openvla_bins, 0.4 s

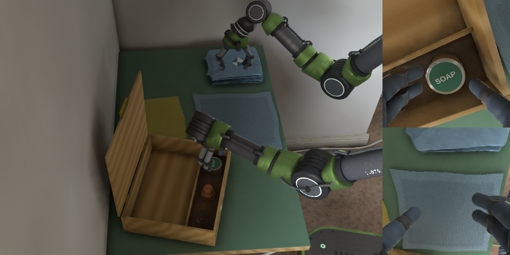R 154 -224 1771, 1 67 75, 99 -12 10, 63, tips 0 -41 146, 12 40 147, -12 40 147. L 73 102 1607, -1 65 76, 65 -57 50, 57, tips 0 37 145, 12 -36 147, -12 -37 147. Base. Camera 1349, -1 -66 -75

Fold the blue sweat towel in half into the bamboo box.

128 131 131 128 128 128 130 128 128 128 128 128 128 128 128 128 128 99 122 134 141 190 117 128 128 128 128 128 128 128 128 128 128 128 128
